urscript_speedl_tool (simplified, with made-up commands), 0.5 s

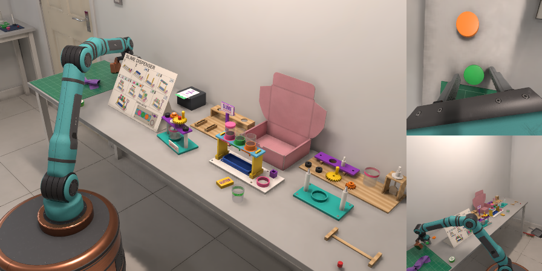R -408 1019 2350, 24 97 -11, -40 0 -92, 66. Base. Camera 1838, 0 51 86, 100 0 0

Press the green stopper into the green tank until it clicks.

speedl(in_tool([0.001, 0.000, -0.003, 0.00, 0.00, 0.00]), a=5)
rq_move(174)
set_base([0.000, 0.000, 0.000])
